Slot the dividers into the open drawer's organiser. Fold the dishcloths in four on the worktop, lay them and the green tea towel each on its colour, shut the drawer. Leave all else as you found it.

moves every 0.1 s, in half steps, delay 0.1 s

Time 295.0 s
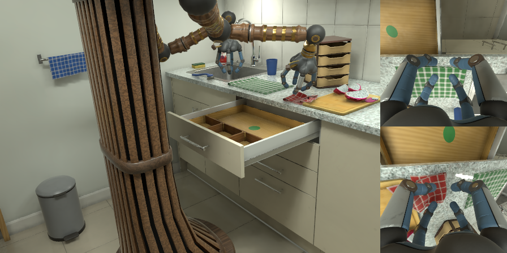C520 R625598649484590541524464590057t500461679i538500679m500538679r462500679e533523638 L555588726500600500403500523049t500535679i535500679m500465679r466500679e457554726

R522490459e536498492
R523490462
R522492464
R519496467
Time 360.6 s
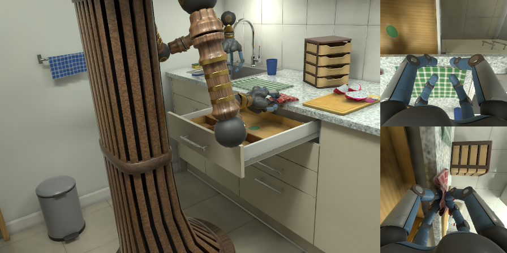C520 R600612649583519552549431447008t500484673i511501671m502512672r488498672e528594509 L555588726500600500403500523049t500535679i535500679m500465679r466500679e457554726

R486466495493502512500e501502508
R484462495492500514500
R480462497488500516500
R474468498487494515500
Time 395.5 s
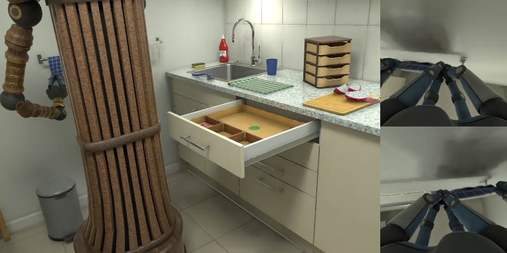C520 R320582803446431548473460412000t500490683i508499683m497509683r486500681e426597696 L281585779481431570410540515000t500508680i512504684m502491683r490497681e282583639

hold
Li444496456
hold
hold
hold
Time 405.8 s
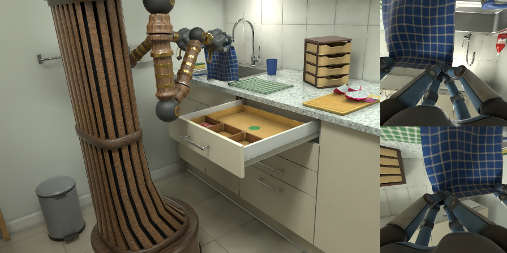C520 R556551710562529573463428559000t500491682i507501682m496510684r486501681e469599591 L527550747587530540452572550000t500507679i512505684m504491683r492494681e390577763

B510498429
B509498432
B509498436
B508498440
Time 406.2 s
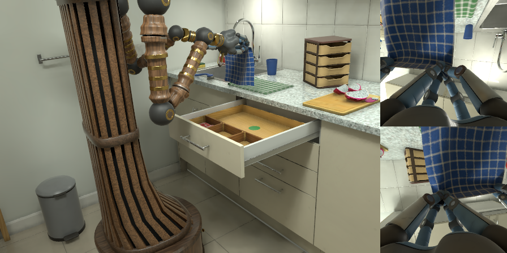C520 R571551684574529560475428565000t500491682i507501682m496510683r486501681e464599585 L550550725593530523462572559000t500507679i512505684m504491683r492494681e414577767

B508498444
B507498448
B507499452
B506499457
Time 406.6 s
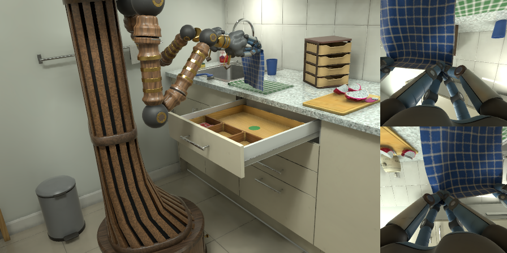C520 R580551659584529546487428568000t500491682i507501682m495510683r486501681e457599580 L567550703595530506473572564000t500507679i512505684m505491683r492494681e440577768

B505499462
B504499467
B504499472
B503499478
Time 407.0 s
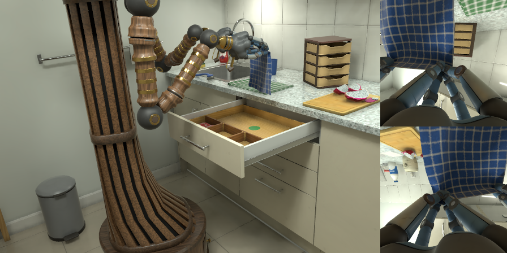C520 R584551640589529536495428570000t500491682i507502682m495510683r486500681e452599577 L576550686595530495481572567000t500507679i512505684m505491683r492494681e457577765

B502499483
B502500488
B501500494
hold
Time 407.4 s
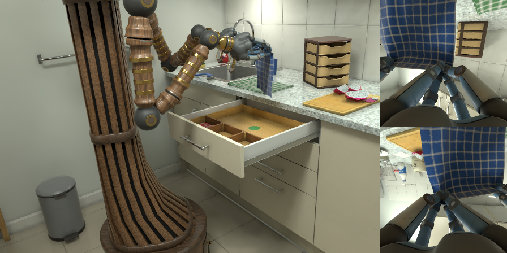C520 R585551631591529531499428570000t500491682i507502682m495510683r486500681e450599575 L579550677595530489485572568000t500507679i512505684m505491683r492494680e466577763

hold
hold
hold
hold
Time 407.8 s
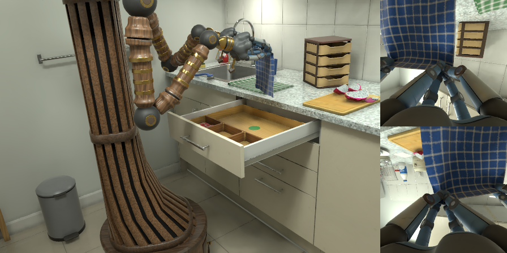C520 R585551631591529531499428570000t500491682i507502682m495510683r486500681e450599575 L579550677595530489485572568000t500507679i512505684m505491683r492494680e466577763

hold
hold
hold
hold
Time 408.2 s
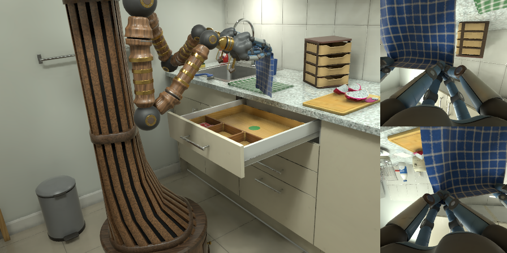C520 R585551631591529531499428570000t500491682i507502682m495510683r486500681e450599575 L579550677595530489485572568000t500507679i512505684m505491683r492494680e466577763

hold
hold
hold
hold
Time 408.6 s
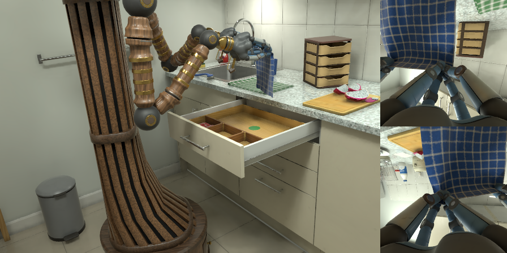C520 R585551631591529531499428570000t500491682i507502682m495510683r486500681e450599575 L579550677595530489485572568000t500507679i512505684m505491683r492494680e466577763

hold
hold
hold
hold
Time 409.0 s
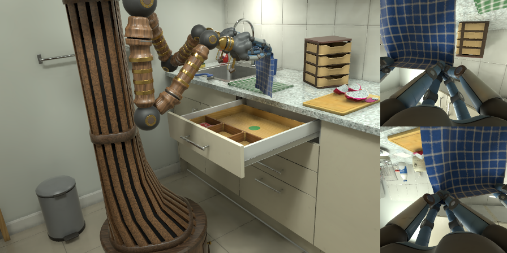C520 R585551631591529531499428570000t500491682i507502682m495510683r486500681e450599575 L579550677595530489485572568000t500507679i512505684m505491683r492494680e466577763

hold
hold
hold
R498498499 L500500500
R500496503500502503500 L505500504
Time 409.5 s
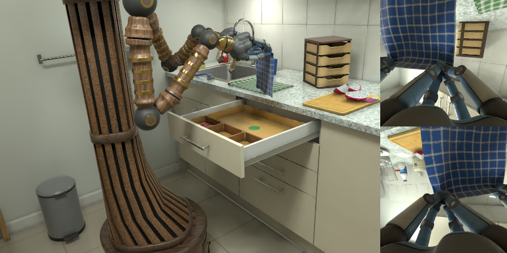C520 R585551631591529531499428570000t500491682i507502682m495510683r486500681e450599575 L579550677595530489485572568000t500507679i512505684m505491683r492494680e466577763

R502496507500504503500 L511500508500504500500
R505498511500508503500 L516500512499508502500
R505500516499510504500 L523500517499512504500
R506498519499514504500 L529498521501514506500
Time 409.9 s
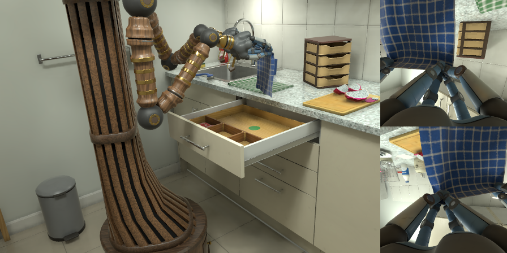C520 R586551633591531527504428570000t500491682i507502682m495510683r486500681e453599577 L583551679594531486487572568000t500507679i512505684m505491683r492494680e466575766

R508500523500518507500 L535498526501518506500
R510500527501520508500 L540500527500520507500
R510498527501520508500 L542500528500520507500
R507500528500520507500 L542498528501522508500
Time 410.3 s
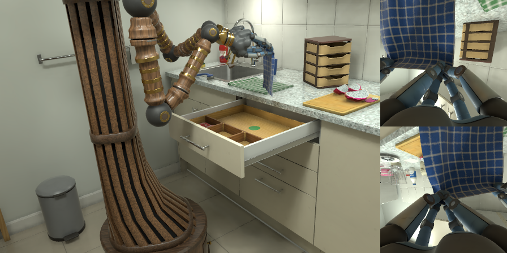C520 R589551639592537513519429568000t500491682i507502682m495510683r486500681e464599586 L592551685589536473492571570000t500507679i512505684m505491683r492493680e470561781

R506498529500520507500 L542498528501522508500
R507500528501522508500 L541498525502522507500
R504500528503522510500 L538498523502522507500
R504500528502520507500m505447457 L536498522501522508500
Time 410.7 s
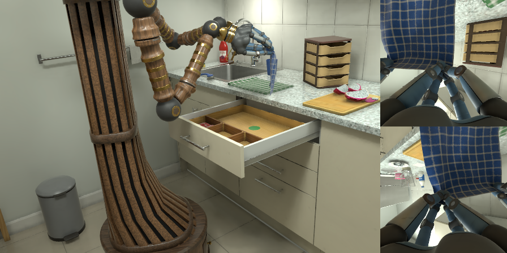C520 R590552645591541501531430564000t500491682i507502682m495510683r486500681e471597594 L600552689582541461499570571000t500507679i512506684m505491683r492493680e474547791

R503500527502520507500 L535500520501522508500
R501502526501522508500 L534500518502522507500
R500502527503522510500 L533500516502522507500
R498500526504520508500 L530500517502522507500e545370520
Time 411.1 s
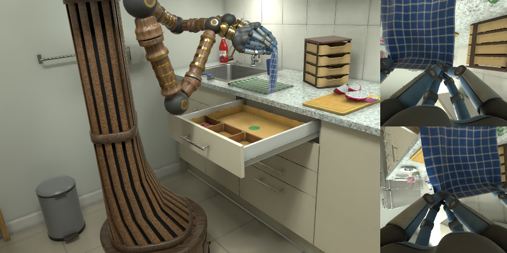C520 R591552651588546487545431557000t500491682i507502682m495510683r486500681e480594604 L608552693573546449506569572000t500507679i512506684m505491683r492493680e480524800

R497500525504518505500 L527498515504520505500e544386508
R495500524504518505500 L523498512505518506500e540408500
R495500521502518507500 L522498511505518506500e535440493
R496500522504518508500 L523500509504518505500e527482490
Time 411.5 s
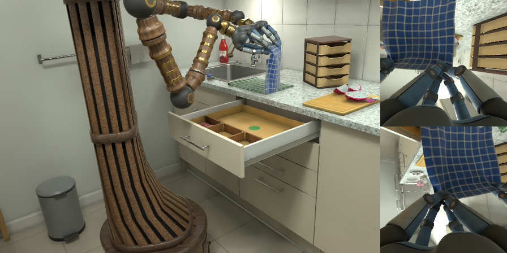C520 R591553656583551476555432548000t500492682i507502682m495510683r486500681e486590613 L614553696562551441513568572000t500506679i512506684m505491683r492493680e489501802

R497502525505520506500 L525500511504520505500e525514486
R495504526505520506500 L525502511505520506500e526538482
R494502528505520506500 L522502507505520506500e529548477
R494502525505520506500 L521504505505522506500e533538475
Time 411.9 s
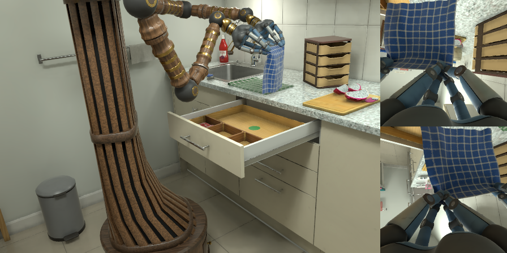C520 R590554663575556465566434535000t500492682i507502682m495510683r485500681e492584624 L620554699549556433522567571000t500506679i512506684m505490683r492493680e495504798

R494502525505520506500e508472553 L519502504505522506500e539526474
R493504527505520506500e496472559 L518504506506520505500
R492504528506520505500i448498458e495470558 L516504505506520505500
R493502527506520505500e494468555 L515502503506520505500
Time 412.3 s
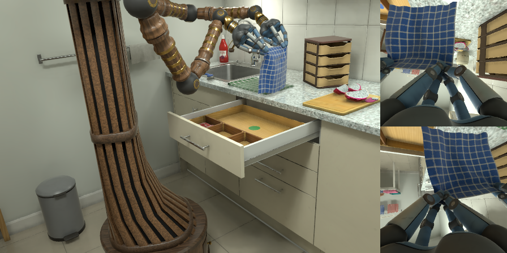C520 R589555669567560456573435522000t500492682i507502682m495510683r485500681e493578636 L624555700535560428530565570000t500506679i512506684m505490683r492493680e503508793

R492504524506520505500e494468552 L512504501506518505500
R492504521505516504500e495472544 L510504500506516505500
R491502516505514504500e497476535 L508502499506514502500
R492500511505510504500e496480529 L504500498504510501500
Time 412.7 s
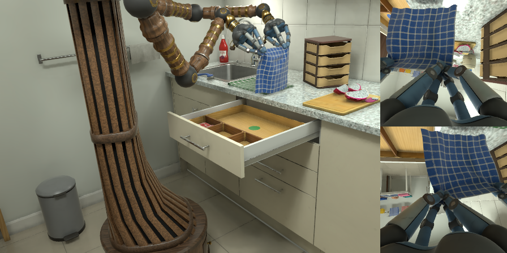C520 R588556675559564450577437510000t500492682i507502682m495510683r485500681e491572645 L626557701524564427537563568000t500506679i512506684m505490683r492493680e510507788

R494500508503508502500e495484524 L502500497503508502500
R495500504e494488518
R496500502501504498500e493492512 L500498497503502500500
R497498498501502498500
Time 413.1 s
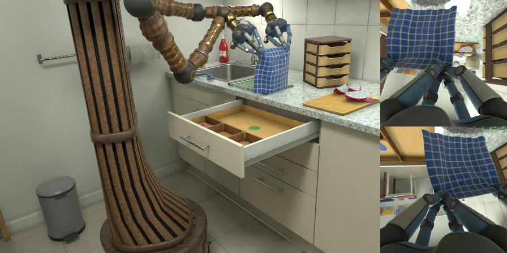C520 R587557676556565449578438506000t500492682i507502682m495510683r485500681e490571648 L626557701521565427539563567000t500506679i512506684m505490683r492492680e513507786

hold
R498498496
hold
hold
L498498499
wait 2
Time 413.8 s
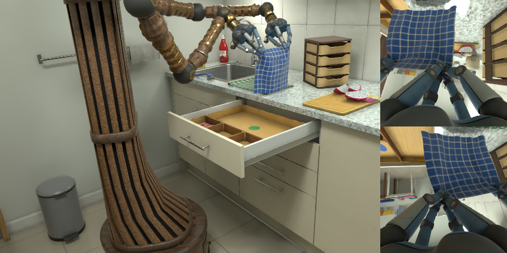C520 R587557676556565449578438506000t500492682i507502682m495510683r485500681e489570649 L626557701521566427539562568000t500506679i512506684m505490683r492492680e513507786

R499498494 L501498496
R502500494502500501500e493494510 L504500495
R507502490e489494512 L508502493
R508504489503500500500e494496508 L510502490502500501500
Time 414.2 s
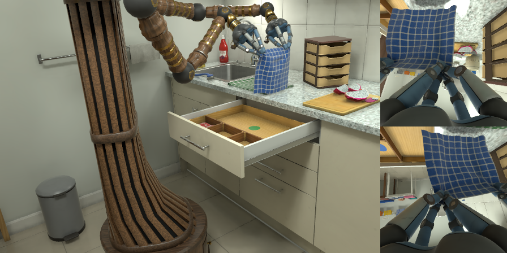C520 R588557676556566449578438506000t500492682i507502682m495510683r485500681e489570649 L627557700521566427540562567000t500506679i512506684m505490683r492492680e513507785

R512506484504500501500e496496505 L515506486503500502500
R515508479503500502500e496496505 L517508480504500501500
R516514475503502502500e492498507 L517512477504500501500
R513518475506502502500e487500508 L515516476506500502500
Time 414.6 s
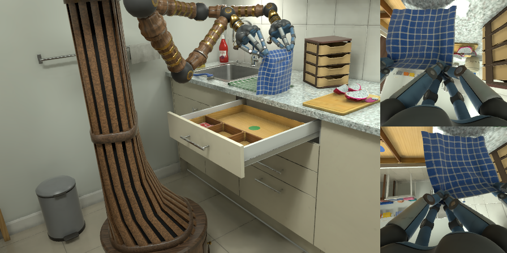C520 R591559673555568451579439504000t500492682i507502682m495510684r485500681e487570650 L631559697520567429539562569000t500506679i512506684m505490683r492492680e517506782

R512520474506500502500e484500508 L515520476506500502500
R512522474503500502500e482498507 L513522475506500502500
R512524474503500502500e485498507 L512524474
R512524474503500502500e494502498 L513522475504498501500
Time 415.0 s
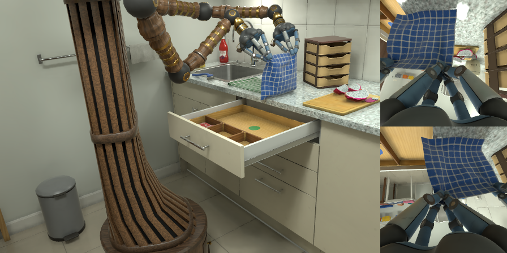C520 R595564668553570453580440502000t500492682i507502682m495510684r485500681e483570652 L634564692518570431538560571000t500506679i512506684m505490683r492492680e523506777

R511524471503500502500e503508490 L512524477506498502500
R511524471504502501500e507508488 L513522475
R513524472504502501500e507508488 L513522475503500502500
R513524472503500502500e507508488 L512524477503500502500
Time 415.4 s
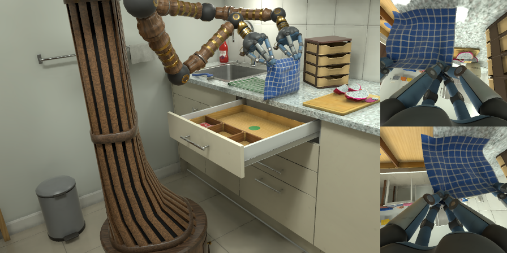C520 R598570663552572455581441500000t500492682i507502682m495510684r485500681e482572650 L637570687517572433536559572000t500506679i512506684m505490683r492492680e527507772

R512526474503500502500 L512524477504500501500
R510524473503500502500 L511524475504500501500
R510524473503500502500 L511522475504500501500
R512524474504502501500 L512524477504500501500
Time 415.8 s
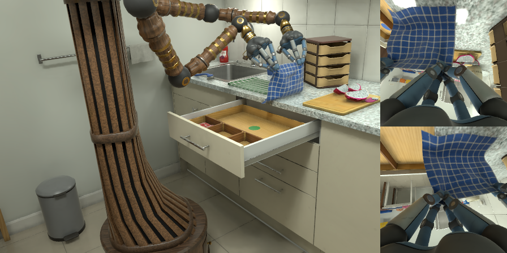C520 R601576658551574457582443500000t500492682i507502682m495510684r485500681e483574647 L640576682516574434536558573000t500506679i512506684m505490683r492492680e531509766

R512526474506502502500 L512524477506500502500
R512526474505500504500 L512524477
R513526472503500502500 L512522477504500501500
R512526474503500502500 L512522477504500501500
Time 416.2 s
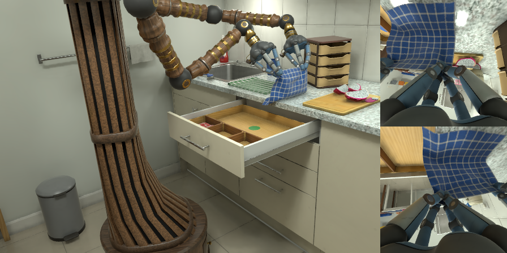C520 R604582652550576459583444497000t500492682i507502682m495510684r485500681e484576643 L644583677514576437535556575000t500506679i512506684m505490683r492492680e536512757

R510526473504500501500 L512524477506498502500e524502458
R510526473504500501500 L512524477e524502458
R512524474505500504500 L511522475503500502500
R511524475 L511524478505500504500
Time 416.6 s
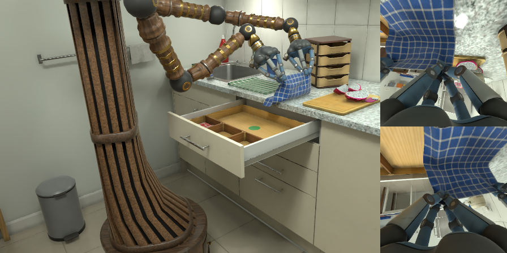C520 R607588648549578461584445496000t500492682i507503682m495510684r485500681e485578640 L646588672513578438534555577000t500506679i512506684m505490683r492492680e539512751

R509524477503500502500 L510522480
R507520480504500501500 L507518483504500501500
R505514484 L505512486
R502512487502500501500 L504508488
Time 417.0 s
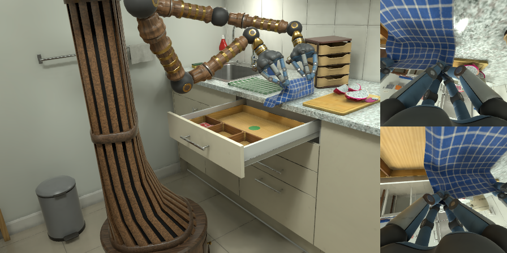C520 R609592644548580463584447495000t500492682i507503682m495510684r485500681e486579638 L648593668512579440533554578000t500506679i512506684m505490683r492492680e542514744

R502508491 L502506494503500500500
R500504493502502501500 L499504494
hold
hold
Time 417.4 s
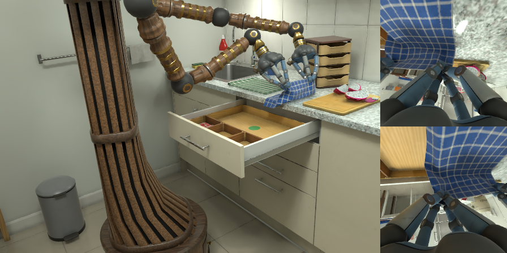C520 R610594643547580463585448494000t500492682i507503682m495510684r485501681e486580637 L649594667512580441533553578000t500506679i512506684m505490683r492492680e544514740

L498496499
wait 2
L496498499
R494500498 L493498502
R489502505 L491498508
R487502508 L486500512
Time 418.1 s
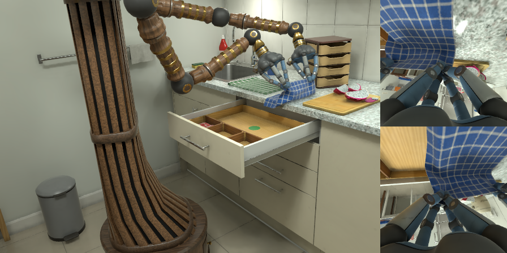C520 R609594644547580463585448494000t500492682i507503682m495510684r485501681e486580637 L649594668512580441533553578000t500506679i512506684m505490683r492492680e543515741

R485502511 L484502515501498498500
R482504514 L481504519
R481506516 L481506519e495502514
R482508514 L481506519
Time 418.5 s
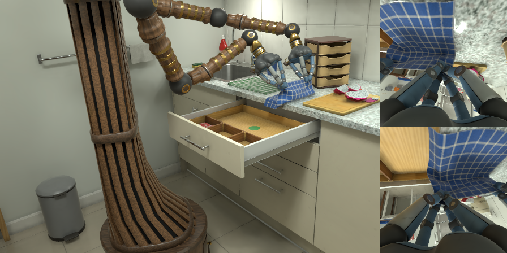C520 R607595647547580463585447494000t500492682i507503682m495510684r485501681e484580637 L646596672513580442533552579000t500506679i512506684m505490683r492492680e541515747

R482510514500500500500 L483506517500500500500
R482512514498500499500e488500503 L483510517
R481514516 L484512518498500499500
R481514516498500499500 L484512518497500498500
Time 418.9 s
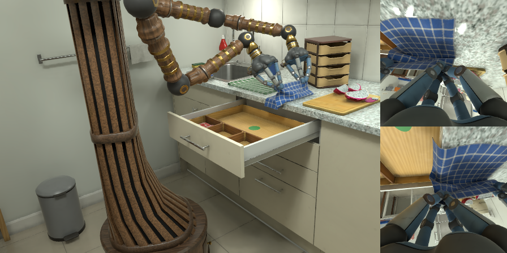C520 R603598651548579463584447495000t500492682i507503682m495510684r485500681e482581637 L643598676513580441533553579000t500506679i512506684m505490683r492492680e538516751

R482516514498500499500 L483512520
R484516515497500498500 L483512517498500499500
R485514514 L484514515497500498500
R482514514498500499500 L485514517
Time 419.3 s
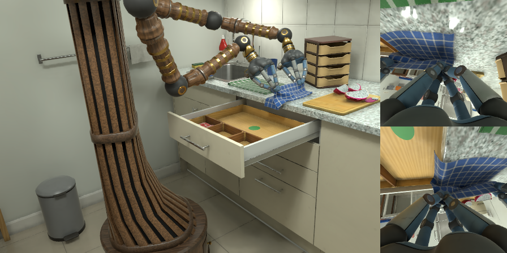C520 R600601655549578461584445496000t500492682i507502682m495510684r485500681e479582636 L639601680514578439533554577000t500506679i512506684m505490683r492492680e534519756

R484516515498500499500 L485514517498500499500
R485516514497502498500 L485514517497500498500e490514507
R485518514497502498500 L487516515497500498500
R485518514497500498500 L487514515497500498500
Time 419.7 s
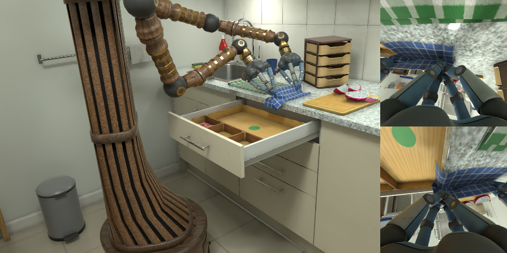C520 R598605659550576459583444497000t500492682i507502682m495510684r485500681e477583636 L637605684515577438534555576000t500506679i512506684m505490683r492492680e531522760

R487514508 L488512513
R491510506498500499500 L490510510498500499500
R492508504 L494506505498500499500
L496502502
